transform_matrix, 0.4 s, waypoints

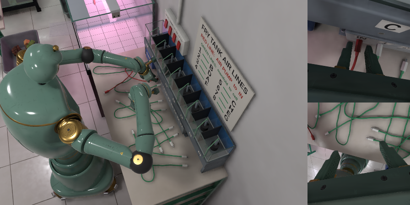R 396 -239 236, 6 22 -97, 10 -97 -21, 82. L 656 -34 57, 51 -15 -84, -28 -96 0, 26. Base. Camera 46 -800 1351, 33 41 -85, 80 -60 2
right matrix: 0.993 0.103 0.065 0.396 0.086 -0.972 0.221 -0.239 0.086 -0.213 -0.973 0.236; gripper: 0.082
left matrix: 0.810 -0.285 0.512 0.656 -0.240 -0.959 -0.154 -0.034 0.535 0.002 -0.845 0.057; gripper: 0.026
base: 0.000 0.000 0.000

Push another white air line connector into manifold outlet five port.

right matrix: 0.888 -0.282 0.363 0.501 -0.296 -0.955 -0.016 -0.226 0.351 -0.093 -0.932 0.184; gripper: 0.042
left matrix: 0.816 -0.324 0.479 0.611 -0.276 -0.946 -0.168 -0.006 0.507 0.005 -0.862 0.121
